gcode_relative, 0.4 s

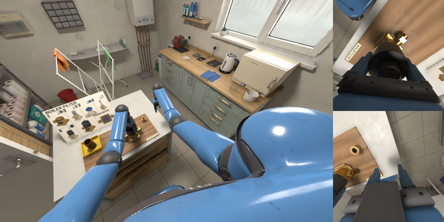R 684 -236 171, 0 0 -100, -4 -100 0, 52. L 632 31 122, 0 0 -100, 73 69 0, 87. Base. Camera 100 -32 874, 59 -27 -76, -42 -91 0

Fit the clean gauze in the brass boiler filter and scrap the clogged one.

T2 G91 G1 X-0.8 Y0.4 Z-0.2 A0.0 B0.0 C-48.0 S76.8
